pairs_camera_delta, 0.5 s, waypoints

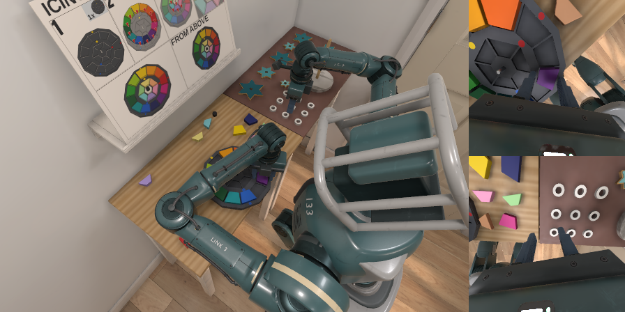R 203 -181 981, -3 54 84, 34 -78 52, 43. L 91 63 894, -2 54 84, 99 13 -6, 43. Base. Camera 819, 2 -54 -84

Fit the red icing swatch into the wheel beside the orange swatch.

L: position x=-112 y=+67 z=-72 rotation rx=-0.2 ry=+5.6 rz=+8.7 grip=+7
